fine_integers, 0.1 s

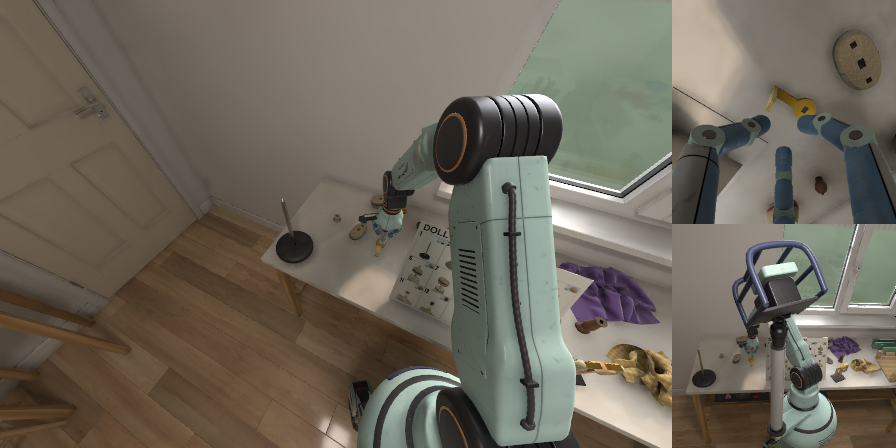R 499 -17 110, 0 0 -100, 91 -42 0, 32, tips 0 -24 147, 21 12 147, -21 12 147. Base. Camera 45 202 790, 61 -6 -79, -10 -99 0
49934,-1694,11049,26457,16884,-15,3173,0,-2396,14683,2075,1166,14652,-2078,1166,14653,0,0,0

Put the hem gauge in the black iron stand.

49825,-1783,11049,26530,16768,-15,3181,0,-2388,14685,2105,1186,14663,-2108,1186,14665,-14,-5,-1
